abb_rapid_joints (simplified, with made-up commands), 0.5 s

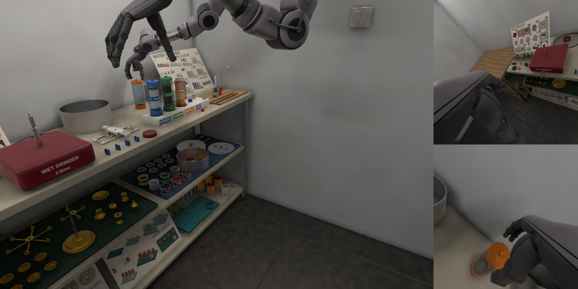R joints 23 27 47 1 -44 42, 531 -607 991, 0 0 -100, 68 -74 0, 73, tips 15 3 124, 24 90 125, 5 91 125, -11 40 66, -27 37 60. L joints 19 3 107 3 -89 1, 553 285 1184, 0 0 -100, -100 0 0, 96, tips 15 12 123, 26 -105 124, 5 -106 125, -16 -106 122, -40 -102 103. Torso joints 716. Base. Camera 609 890 1252, -30 -86 -42, -94 34 -3
T_ROB_R: MoveAbsJ [23.4,27.0,47.2,0.9,-44.0,42.1], v10, fine, tool0;
T_ROB_R: g_MoveTo 72.7;
T_ROB_R: Set_thumb [14.6,2.8,124.2];
T_ROB_R: Set_index [24.5,90.4,125.1];
T_ROB_R: Set_middle [5.0,90.6,125.4];
T_ROB_R: Set_ring [-11.3,40.1,66.1];
T_ROB_R: Set_little [-27.0,37.4,59.6];
T_ROB_L: MoveAbsJ [18.8,3.0,106.9,2.8,-88.7,0.9], v10, fine, tool0;
T_ROB_L: g_MoveTo 96.0;
T_ROB_L: Set_thumb [15.0,12.0,123.1];
T_ROB_L: Set_index [25.9,-105.4,124.4];
T_ROB_L: Set_middle [5.0,-106.2,125.3];
T_ROB_L: Set_ring [-16.1,-106.3,121.7];
T_ROB_L: Set_little [-39.7,-102.0,103.2];
Set_torso [716.1];
Set_base [0.0,0.0,0.0];

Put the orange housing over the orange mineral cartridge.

T_ROB_R: MoveAbsJ [26.2,25.5,38.9,-1.4,-38.2,42.5], v80, fine, tool0;
T_ROB_R: g_MoveTo 61.9;
T_ROB_R: Set_thumb [14.7,9.7,124.2];
T_ROB_R: Set_index [24.5,85.4,125.1];
T_ROB_R: Set_middle [5.0,87.2,124.4];
T_ROB_R: Set_ring [-11.3,40.1,66.2];
T_ROB_R: Set_little [-27.2,38.1,59.1];
Set_base [0.1,0.0,0.0];
